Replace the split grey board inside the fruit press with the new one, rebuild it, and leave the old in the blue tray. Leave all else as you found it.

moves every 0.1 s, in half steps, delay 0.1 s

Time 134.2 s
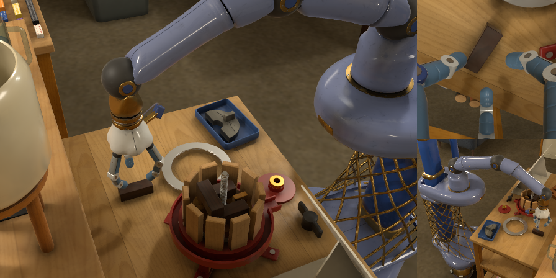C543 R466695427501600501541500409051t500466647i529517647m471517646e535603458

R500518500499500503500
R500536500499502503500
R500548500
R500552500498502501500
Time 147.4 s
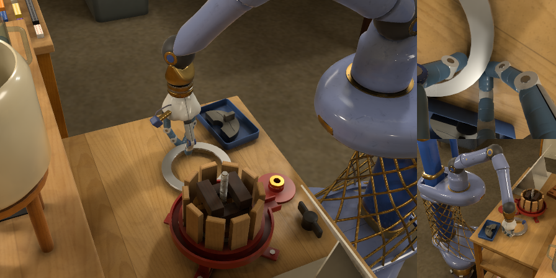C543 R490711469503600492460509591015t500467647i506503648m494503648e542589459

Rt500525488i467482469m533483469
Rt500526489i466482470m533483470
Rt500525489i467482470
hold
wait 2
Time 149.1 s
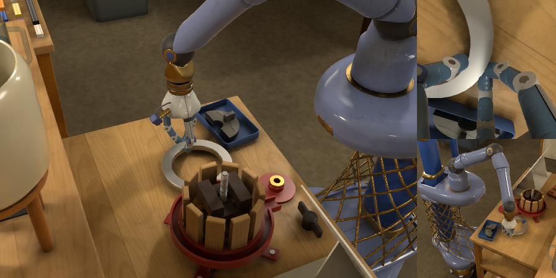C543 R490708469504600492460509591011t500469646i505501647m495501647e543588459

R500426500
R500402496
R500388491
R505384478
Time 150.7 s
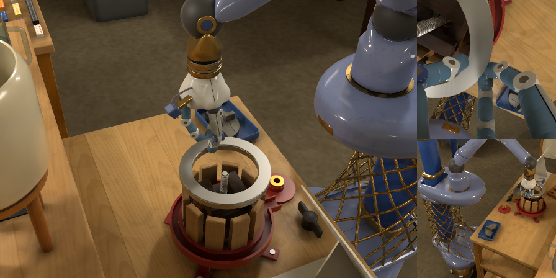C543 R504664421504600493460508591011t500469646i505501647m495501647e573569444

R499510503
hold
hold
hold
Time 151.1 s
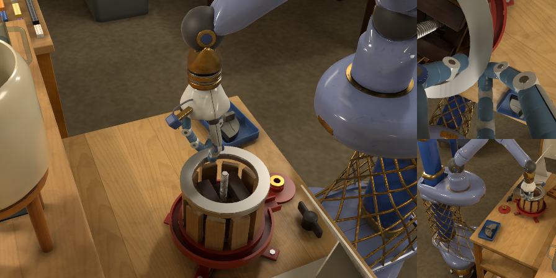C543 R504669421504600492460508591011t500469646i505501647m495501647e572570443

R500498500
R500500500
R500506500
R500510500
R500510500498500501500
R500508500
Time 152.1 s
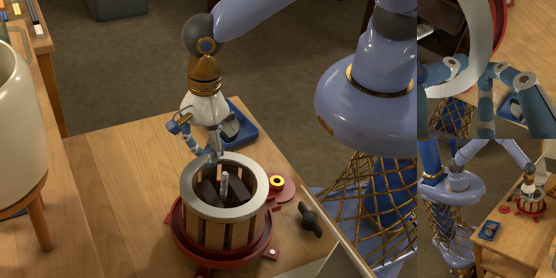C543 R504672421503600492460509591011t500469646i505501647m495501647e571571443

R500510500
R499510498
R500510500
R500508500
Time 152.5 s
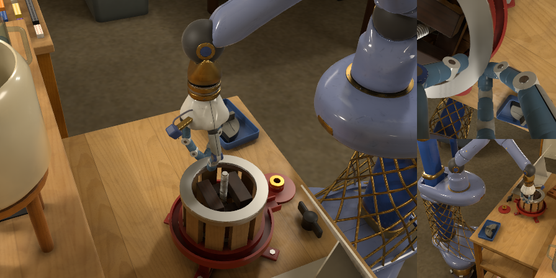C543 R504675421503600492460509591011t500469646i505501647m495501647e570572442

R500508500
hold
R500498500
hold
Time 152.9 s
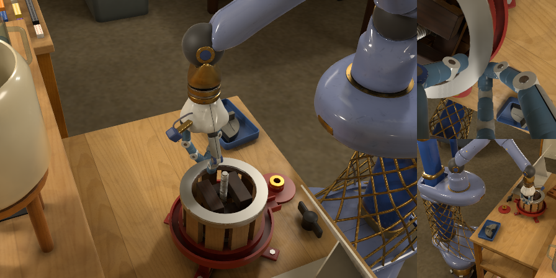C543 R504677421503600492460509591011t500469646i505501647m495501647e570573442

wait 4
Rt500517494i472485477m528486477
R501500502t500484500i506505500m494505500
Rt500483499
R500500500t500482499i506506500m494506500
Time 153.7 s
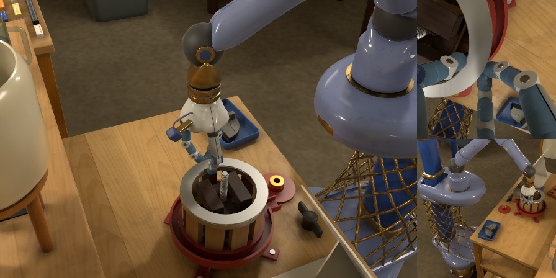C543 R504677421503600492460509591018t500463646i507502646m493501646e570573442

Rt500493500i507505500m493506500
Rt500502501
Rt500506501i504502500
Rt500505501
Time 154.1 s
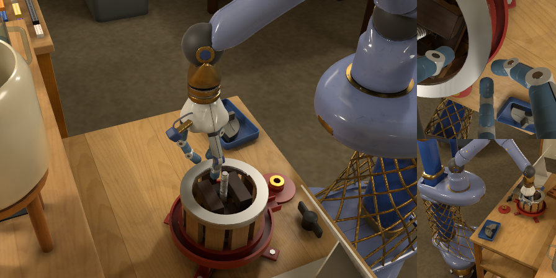C543 R504677421503600492460509591036t500453646i513508646m486508646e570573442

hold
hold
hold
R500470500t500510500i514508500m486508500
R507442501500498500500
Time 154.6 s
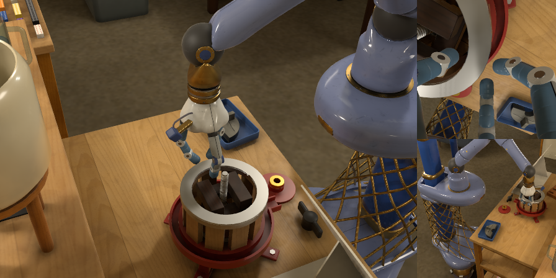C543 R504677421503600492460509591036t500457646i515508646m485509646e570573442

R539442513502484499500t500508500
R572458526504466500500
R596496535505444502500
R608534538506426504500
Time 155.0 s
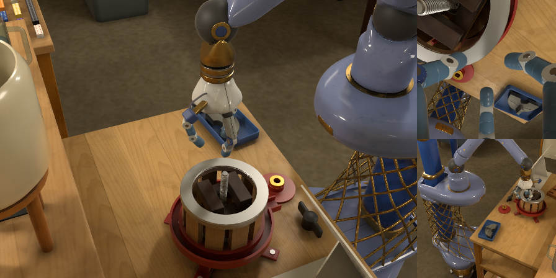C543 R512665424504600493449508585049t500467646i528516646m472516646e578564448

R610554538506418504500
R607562537504416505500
R589580530503424503500
R563594522503438503500
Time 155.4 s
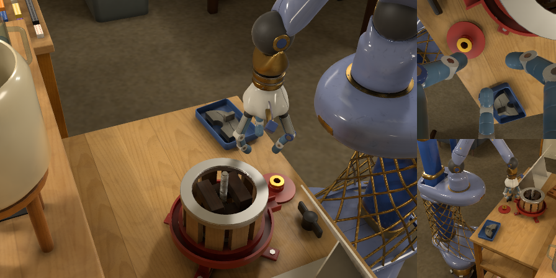C543 R536676433501600498409502541050t500467646i529516646m471517646e587556457

R536586512503464501500
R517564508500486500500
R506536504
hold
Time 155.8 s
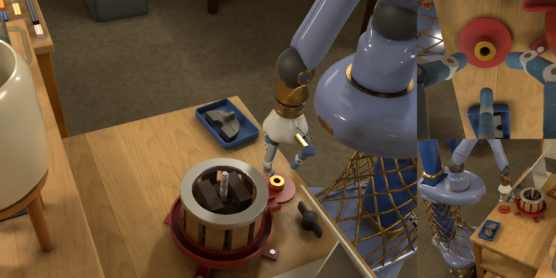C543 R545694436500600500401500512050t500467646i529516646m471517646e581561451

hold
hold
hold
hold
R499518498
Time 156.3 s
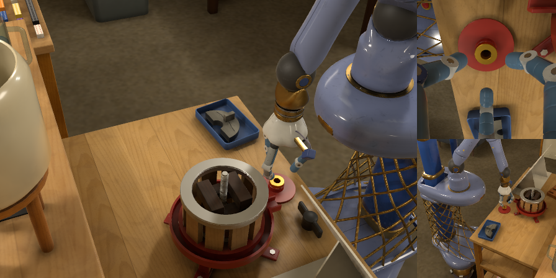C543 R545696436500600500401500512050t500467646i529516646m471517646e580561451

R501538497
R501550497
R502552499
R500542500
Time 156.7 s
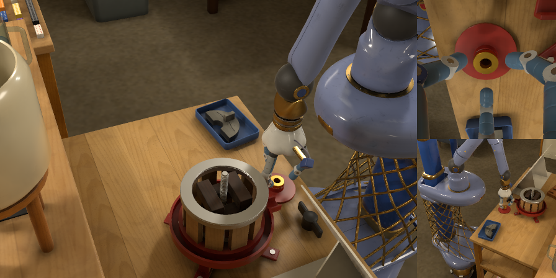C543 R545701436500600500401500512050t500467646i529516646m471517646e575566448

R500526500
R503512501
hold
R500500500
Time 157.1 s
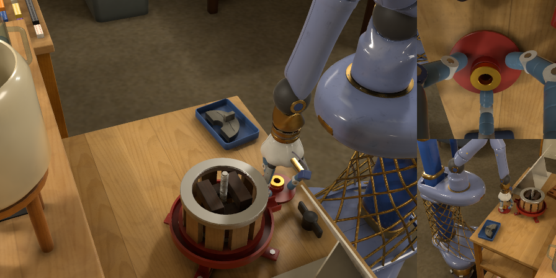C543 R545710435500600500401500512050t500467646i529516646m471517646e569570446

hold
Rt500502500i498499500m502499500
Rt500505500i496498500m503498500
Rm503498500
Rt500505500i496498500m503498500
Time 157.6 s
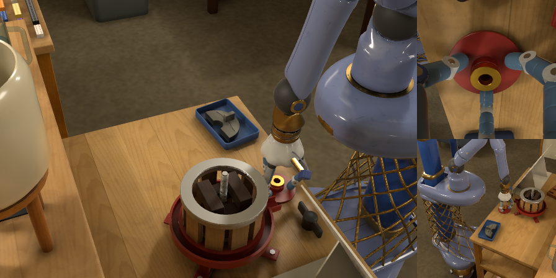C543 R545710435500600500401500512047t500469646i527516646m473516646e569570446

Rt500505500i496498500m503498500
Rm503498500
Rt500505500i496498500m503498500
Rt500505500i496498500m503498500
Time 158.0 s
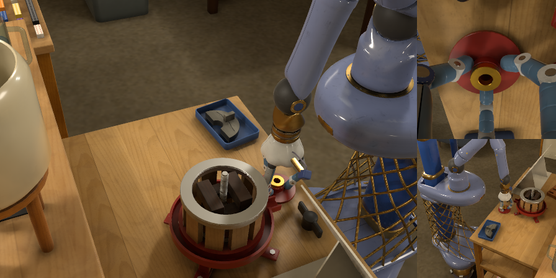C543 R545710435500600500401500512037t500475646i523513646m476514646e569570446

Rt500499500i496498500m503498500
Ri496498500m501500500
Rt500506498i495497498m505497498
Rt500516494i486492493m515492493
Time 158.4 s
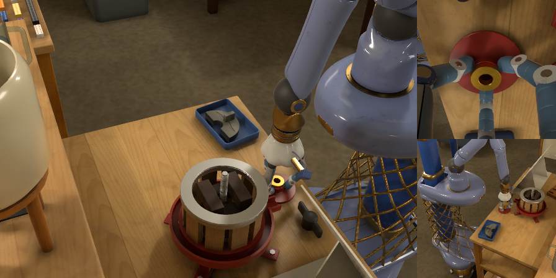C543 R545710435500600500401500512033t500475647i519511647m478512647e569570446

Rt500522490i479488487m522487487
Rt500520491m521487488
Ri479487487
Ri479486487m521486488
Rt500520491
Rm522485487
Rt500520490i478485486
R500496500t500521490i477485485m523485486
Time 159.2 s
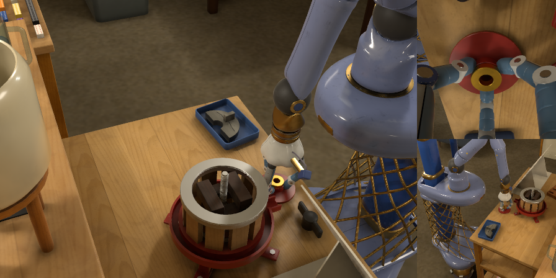C543 R545710435500600500401500512028t500478646i518511646m480512646e569570446

R498474501i477484485m523484486
R498446501
R500418500
R497392497
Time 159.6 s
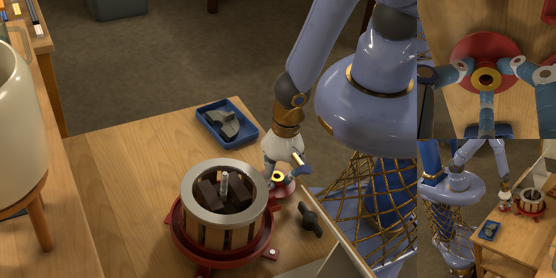C543 R545704435500600500401500512028t500478646i518511646m480512646e574566448

R488384488
R478388477
R465396463
R454404453
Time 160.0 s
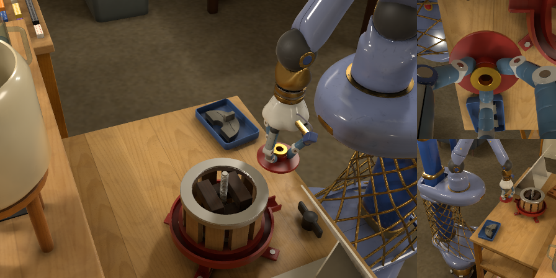C543 R543680433500600499401500512028t500478646i518511646m480511646e589555458

R444416440
R435430431
R430442424e475530450
R430450424
